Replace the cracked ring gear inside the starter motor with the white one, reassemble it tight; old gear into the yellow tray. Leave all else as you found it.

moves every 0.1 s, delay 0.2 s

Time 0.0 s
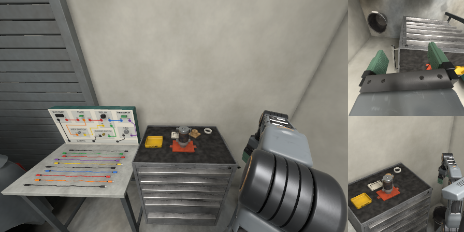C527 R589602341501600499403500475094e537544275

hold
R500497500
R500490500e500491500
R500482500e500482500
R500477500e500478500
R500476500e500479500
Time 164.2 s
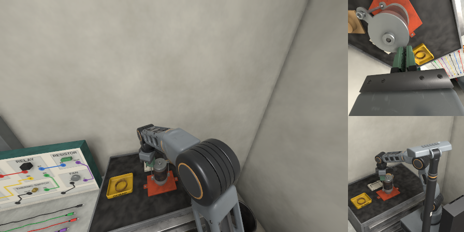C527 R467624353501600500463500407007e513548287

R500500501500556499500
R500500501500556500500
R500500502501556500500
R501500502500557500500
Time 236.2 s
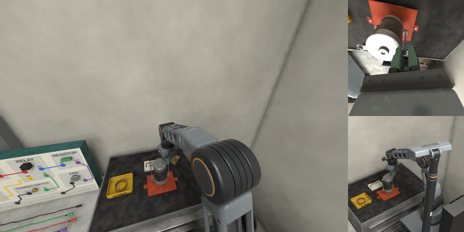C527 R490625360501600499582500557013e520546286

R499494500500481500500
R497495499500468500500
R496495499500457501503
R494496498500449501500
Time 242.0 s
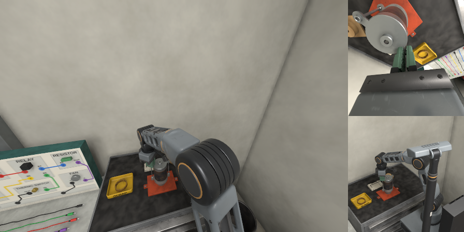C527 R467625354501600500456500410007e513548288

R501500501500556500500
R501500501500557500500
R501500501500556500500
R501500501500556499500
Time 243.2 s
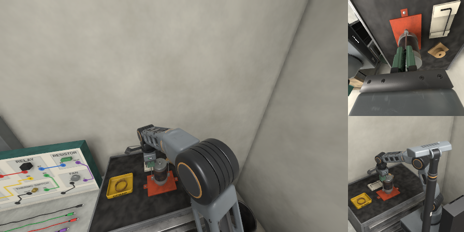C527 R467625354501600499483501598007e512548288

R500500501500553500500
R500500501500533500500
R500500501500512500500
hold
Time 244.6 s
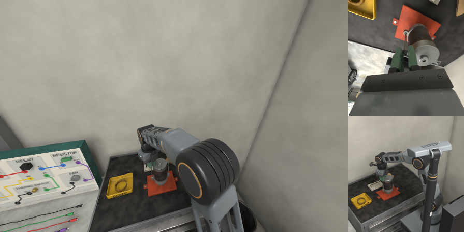C527 R467625354500600500569500573013e513548288

R500490500
R500481499
R501475497500500500540
R506472491500500500540
R511473485500500500540
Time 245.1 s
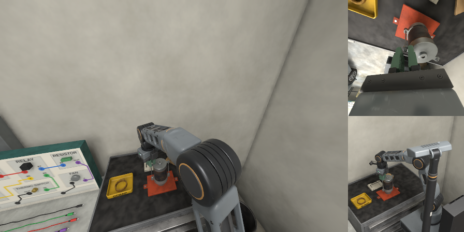C527 R467621353500600500569500573013e513548287

R514477481500500500540
R514483480500500499540
R511489485500500499540
R506494491500500500540
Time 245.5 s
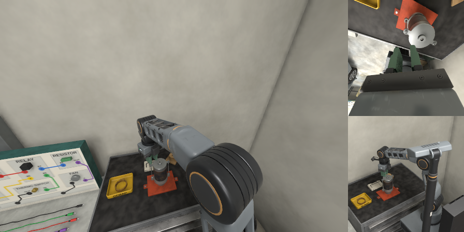C527 R471610348500600500569500573026e518545280

R503497496499500500540
R501499499499500500540
R500500500500500500532
hold
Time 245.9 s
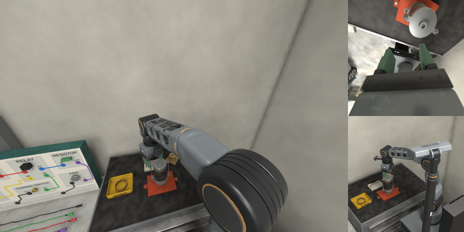C527 R474606343501600500569500573062e522544275

hold
hold
hold
hold
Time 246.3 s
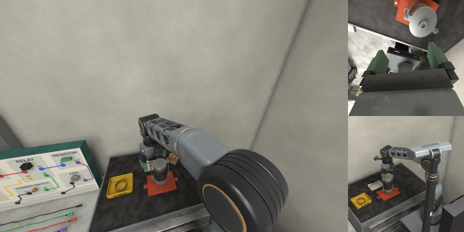C527 R474606343501600500569500573094e522544275

hold
hold
hold
hold
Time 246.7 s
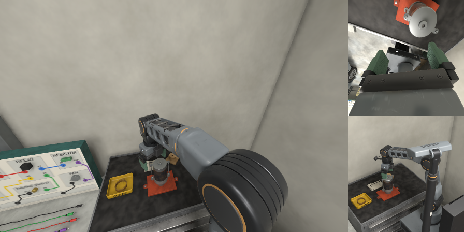C527 R474606343501600500569500573094e522544275

hold
hold
hold
hold
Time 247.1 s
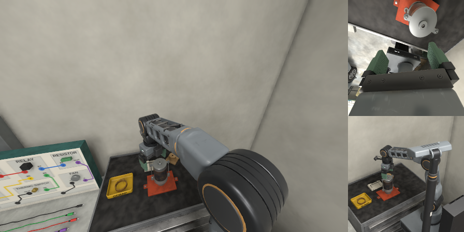C527 R474606343501600500569500573094e522544275

done
